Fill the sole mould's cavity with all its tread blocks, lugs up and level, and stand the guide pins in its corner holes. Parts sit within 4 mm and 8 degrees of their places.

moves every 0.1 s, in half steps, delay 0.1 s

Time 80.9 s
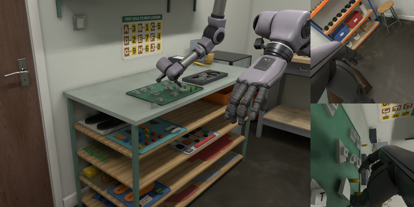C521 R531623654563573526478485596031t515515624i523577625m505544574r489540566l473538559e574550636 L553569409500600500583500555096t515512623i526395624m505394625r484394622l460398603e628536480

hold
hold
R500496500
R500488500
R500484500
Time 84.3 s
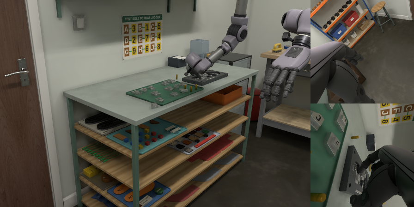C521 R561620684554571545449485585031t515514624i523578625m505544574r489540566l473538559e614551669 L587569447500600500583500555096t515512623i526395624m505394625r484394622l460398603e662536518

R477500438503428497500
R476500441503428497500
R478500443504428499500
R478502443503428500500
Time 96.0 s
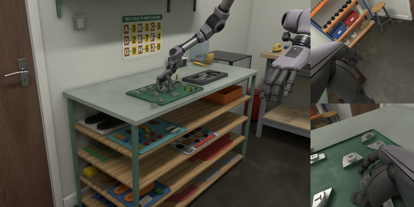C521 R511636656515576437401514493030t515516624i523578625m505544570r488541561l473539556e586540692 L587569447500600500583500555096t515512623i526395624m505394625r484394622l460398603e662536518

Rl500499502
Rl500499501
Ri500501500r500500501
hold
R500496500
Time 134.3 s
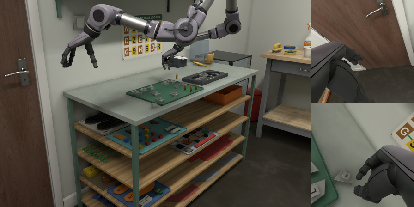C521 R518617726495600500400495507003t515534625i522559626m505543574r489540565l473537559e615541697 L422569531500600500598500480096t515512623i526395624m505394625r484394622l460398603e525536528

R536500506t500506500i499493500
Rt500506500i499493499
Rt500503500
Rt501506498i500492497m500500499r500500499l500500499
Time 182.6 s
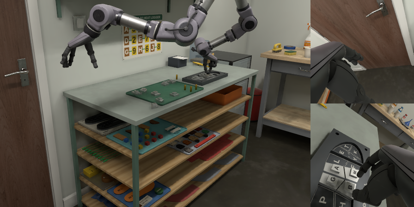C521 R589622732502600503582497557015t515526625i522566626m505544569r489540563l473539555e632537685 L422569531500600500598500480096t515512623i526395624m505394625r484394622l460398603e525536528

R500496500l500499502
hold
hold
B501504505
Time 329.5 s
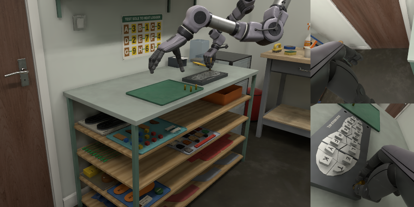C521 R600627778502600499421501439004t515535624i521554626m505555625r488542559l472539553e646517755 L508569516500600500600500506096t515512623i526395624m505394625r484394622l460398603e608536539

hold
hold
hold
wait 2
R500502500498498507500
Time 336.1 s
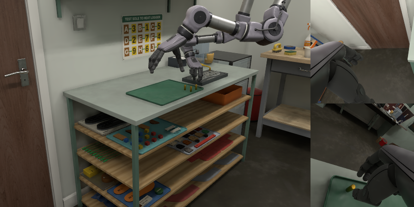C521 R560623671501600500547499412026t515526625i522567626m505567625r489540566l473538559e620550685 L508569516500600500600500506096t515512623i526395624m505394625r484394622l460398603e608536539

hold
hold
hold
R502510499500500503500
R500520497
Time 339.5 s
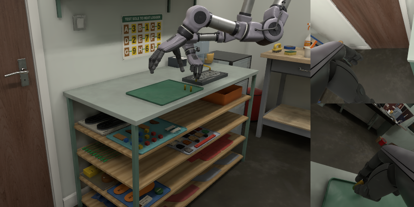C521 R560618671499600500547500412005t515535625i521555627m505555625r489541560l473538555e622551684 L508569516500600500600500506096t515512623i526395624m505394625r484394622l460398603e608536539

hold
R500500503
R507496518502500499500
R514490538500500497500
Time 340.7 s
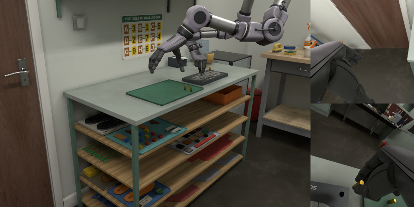C521 R572617699508600499547495412004t515535625i521555626m505554625r488542559l473538554e628548709 L508569516500600500600500506096t515512623i526395624m505394625r484394622l460398603e608536539

R501540502
R500530500
hold
R500504500
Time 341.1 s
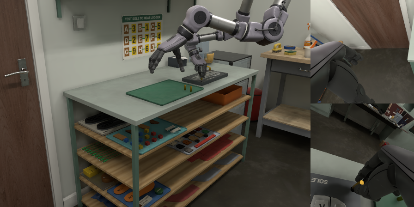C521 R572624701509600498547494412004t515535625i521555626m505554625r488542559l473538554e626548709 L508569516500600500600500506096t515512623i526395624m505394625r484394622l460398603e608536539

hold
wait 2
R500502500
R499506498
R499506498
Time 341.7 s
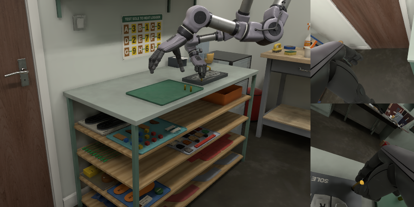C521 R573625701509600499547495412004t515535625i521555626m505554625r488542559l473538554e626548708 L508569516500600500600500506096t515512623i526395624m505394625r484394622l460398603e608536539

R500506500
R501506502
R500506500
hold
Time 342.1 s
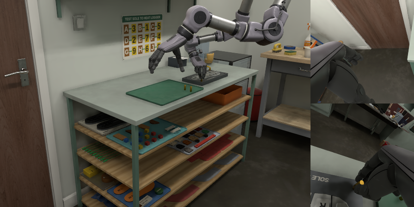C521 R572627701509600499547495412004t515535625i521555626m505554625r488542559l473538554e625548708 L508569516500600500600500506096t515512623i526395624m505394625r484394622l460398603e608536539

hold
hold
R500506500
R500510500
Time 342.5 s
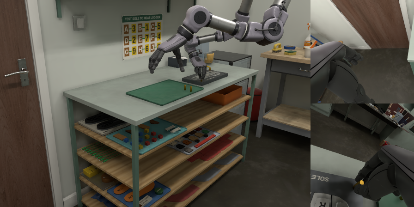C521 R572627701509600499547495412004t515535625i521555626m505554625r488542559l473538554e624548707 L508569516500600500600500506096t515512623i526395624m505394625r484394622l460398603e608536539

R500512500
R500508500
hold
hold
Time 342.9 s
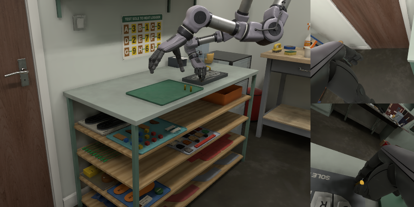C521 R572629701509600499547495412004t515535625i521555626m505554625r488542559l473538554e623548707 L508569516500600500600500506096t515512623i526395624m505394625r484394622l460398603e608536539

Rt501506499i500495499
Rt500502500i500498500m500499500
Rt500499500i500500499m500501500
R500502500
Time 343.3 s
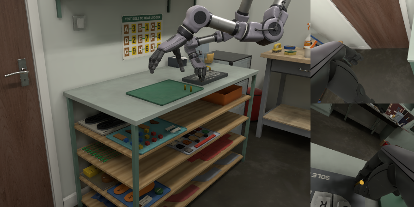C521 R572629701509600499547495412005t514535625i521555627m505555625r488542559l473538554e623548707 L508569516500600500600500506096t515512623i526395624m505394625r484394622l460398603e608536539

Rt500499500i500501500m500501500
Ri500502500m500502500
R500500500t500497500i500503500m500504500
Rt500494499i501507499m500507500r500499502l500500502
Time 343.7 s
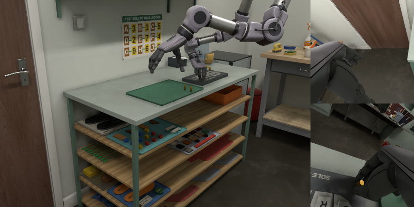C521 R572629701509600499547495412009t514533625i521557626m505556625r488542559l473538554e623548707 L508569516500600500600500506096t515512623i526395624m505394625r484394622l460398603e608536539

Rt501496499i501507499m500506500r500499504l500499503
Rr500499505l500499504
Rt500501500i500502500r500499504
Rr500499503l500500502
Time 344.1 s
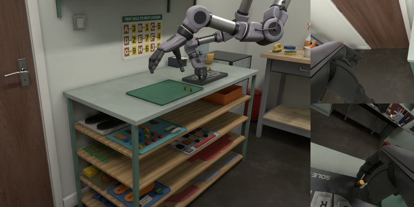C521 R572629701509600499547495412020t515529624i522564625m505563625r489541563l473537558e623548707 L508569516500600500600500506096t515512623i526395624m505394625r484394622l460398603e608536539

hold
R500498500t500501500i500499500r500500501l500500501
R500494500
R500482500
R499470498t500498500i500502500m500502500
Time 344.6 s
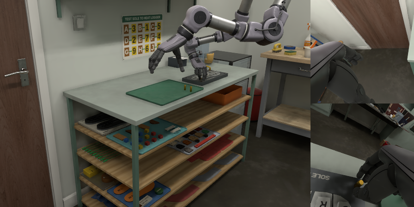C521 R572629701509600499547495412018t515530624i522563625m505563625r489540566l473537559e624548707 L508569516500600500600500506096t515512623i526395624m505394625r484394622l460398603e608536539

R494458492t500496500i500504500m500504500
R484452482501500502500
R464464460
R444482437501500504500
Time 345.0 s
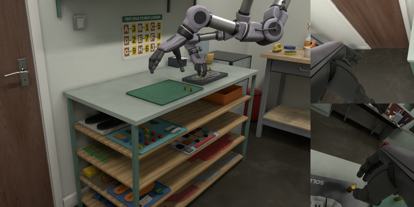C521 R571621700508600499547496412024t515527624i522567625m505566625r489540566l473537559e626548708 L508569516500600500600500506096t515512623i526395624m505394625r484394622l460398603e608536539

R428492422500500506500
R429496419500500506500
R432500426502500506500
R436500431502500506500
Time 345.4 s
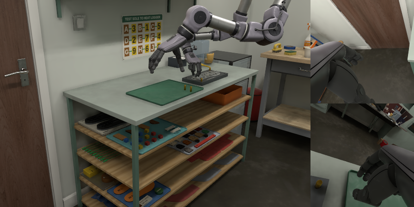C521 R558618685505600499547497412026t515526624i522567625m505567625r489540566l473537559e616549696 L508569516500600500600500506096t515512623i526395624m505394625r484394622l460398603e608536539

R444504437500500506500
R449508443500500506500
R464516460
R475522471
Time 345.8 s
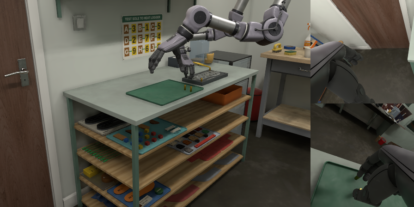C521 R546619672501600500547499412026t515526624i522567625m505567625r489540566l473537559e605546685 L508569516500600500600500506096t515512623i526395624m505394625r484394622l460398603e608536539

R487528485501500502500
R495526494
R500516500
hold
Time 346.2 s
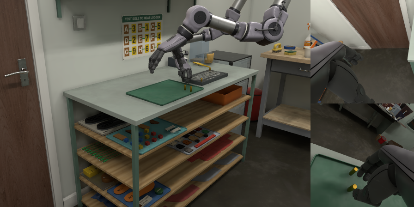C521 R542624668501600501547500412026t515526624i522567625m505567625r489540566l473537559e599543682 L508569516500600500600500506096t515512623i526395624m505394625r484394622l460398603e608536539

hold
hold
hold
R500508503498500501500
R500518503
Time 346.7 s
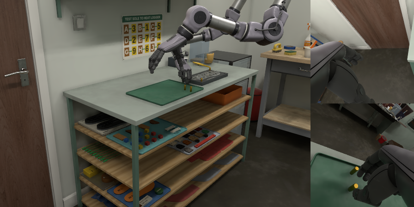C521 R542625668500600501547500412026t515526624i522567625m505567625r489540566l473537559e599543682 L508569516500600500600500506096t515512623i526395624m505394625r484394622l460398603e608536539

R498524501
R499524498
R500520500
R500514500
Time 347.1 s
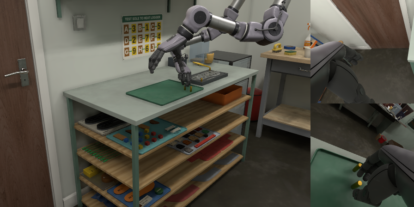C521 R542630669500600500547500412026t515526624i522567625m505567625r489540566l473537559e596542682 L508569516500600500600500506096t515512623i526395624m505394625r484394622l460398603e608536539

R500506500
hold
hold
Rt500502500i500498500m500498500
Rt500505500i499495500m500495500
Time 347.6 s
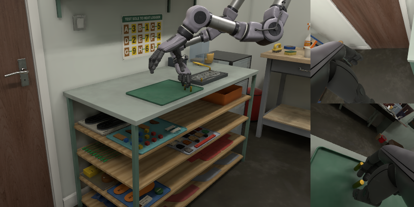C521 R542631669500600500547500412026t515526624i522567625m505567625r489540566l473537559e595541682 L508569516500600500600500506096t515512623i526395624m505394625r484394622l460398603e608536539

Rt500505500
Rt500505500i499494500m500495500
Rt500504500i499494500m500495500
Rt500504500i499494500m500495500
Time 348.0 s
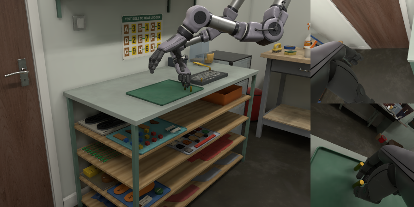C521 R542631669500600500547500412014t515532624i522561626m505561625r489540566l473537559e595541682 L508569516500600500600500506096t515512623i526395624m505394625r484394622l460398603e608536539

Rt500504500i499494500m500495500
Rt500504500i499494500m500495500
Rt500499500i500499499m500495500
Rt501502500i500496499m500499500
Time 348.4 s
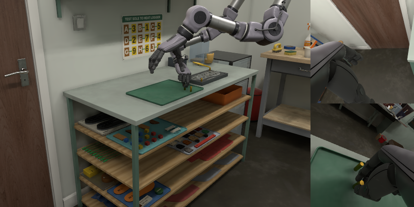C521 R542631669500600500547500412006t514535625i521556627m505555626r489540566l473537559e595541682 L508569516500600500600500506096t515512623i526395624m505394625r484394622l460398603e608536539

Rt501507498i500495498m500499499r500500499l500500499
Rt501508498r500500497l500500498
Ri500496499l500500497
R500498500t501506498r500500497
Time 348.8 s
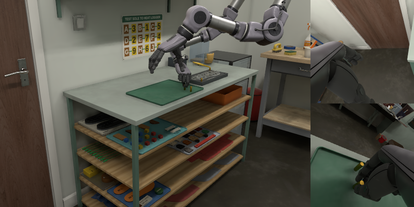C521 R542631669500600500547500412005t515535625i521555626m505555625r489540564l473538558e595541682 L508569516500600500600500506096t515512623i526395624m505394625r484394622l460398603e608536539

R500494500r500501498l500501498
R500488500m500498499r500501498
R500480500
R500466500
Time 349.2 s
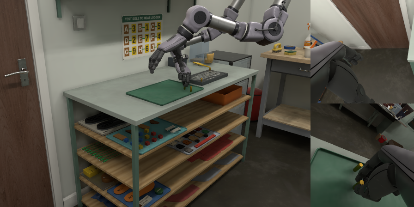C521 R542629669500600500547500412005t515535624i521555626m505555625r489541561l473538556e596542682 L508569516500600500600500506096t515512623i526395624m505394625r484394622l460398603e608536539

R500456500
R500450500i500495498r500500499l500500499
R500454500
R500470500t501507498
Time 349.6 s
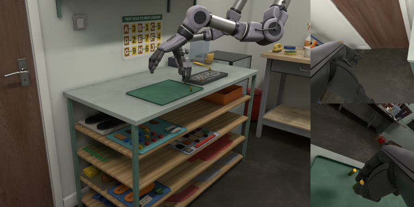C521 R542620669500600500547500412005t515535624i521555626m505555625r488541560l473538555e601544682 L508569516500600500600500506096t515512623i526395624m505394625r484394622l460398603e608536539

R500488500r500501499l500501499
Rm500498499
hold
hold
hold
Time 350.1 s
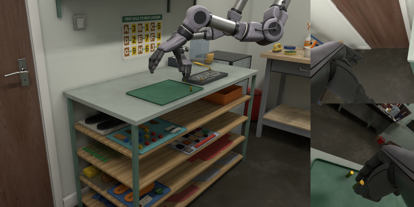C521 R542618669500600500547500412005t515535624i521555626m505555625r488542559l472539554e603545682 L508569516500600500600500506096t515512623i526395624m505394625r484394622l460398603e608536539

R503496519500508500500
R505492543500516500500
R509490569499524498500
R510490580499530498500
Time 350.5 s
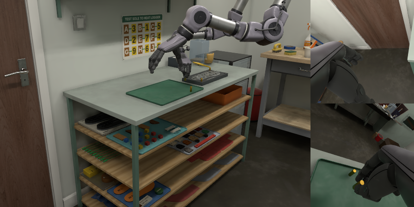C521 R543617674500600500541500409005t515535624i521555626m505555625r488542559l472539554e605546686 L508569516500600500600500506096t515512623i526395624m505394625r484394622l460398603e608536539

R512490592499536498500
R514492603497540497500
R514496609497540497500
R514498609497540497500
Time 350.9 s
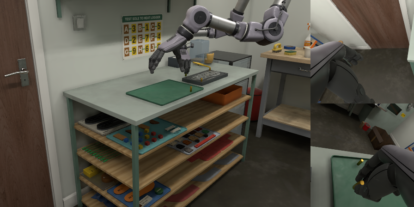C521 R546615694502600499516498401005t515535624i521555626m505555625r488542559l472539554e612547703 L508569516500600500600500506096t515512623i526395624m505394625r484394622l460398603e608536539

R515500605499540498500
R515504598499536498500
R511512585497532500500
R509522569497526500500
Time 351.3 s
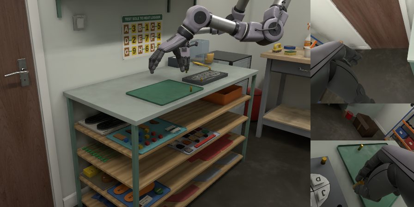C521 R549615715503600497489497401005t515535624i521555626m505555625r488542559l472539554e620542722 L508569516500600500600500506096t515512623i526395624m505394625r484394622l460398603e608536539

R505534540500516500500
R503542516
R500538500
R500530500
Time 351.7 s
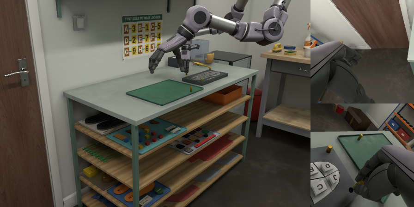C521 R550622722503600496479497402005t515535624i521555626m505555625r488542559l472539554e619540726 L508569516500600500600500506096t515512623i526395624m505394625r484394622l460398603e608536539

R500516500
hold
R500500500
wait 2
R500502500
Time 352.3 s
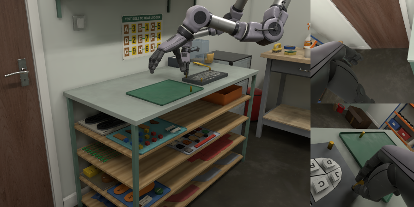C521 R550625722503600496479497402005t515535624i521555626m505555625r488542559l472539554e617540724 L508569516500600500600500506096t515512623i526395624m505394625r484394622l460398603e608536539

R500504500
R500506500
R500506500
R500506500
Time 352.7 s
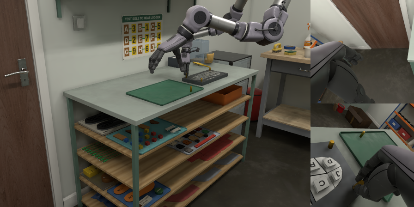C521 R550626722503600496479497402005t515535624i521555626m505555625r488542559l472539554e616540724 L508569516500600500600500506096t515512623i526395624m505394625r484394622l460398603e608536539

R500506500
hold
hold
hold
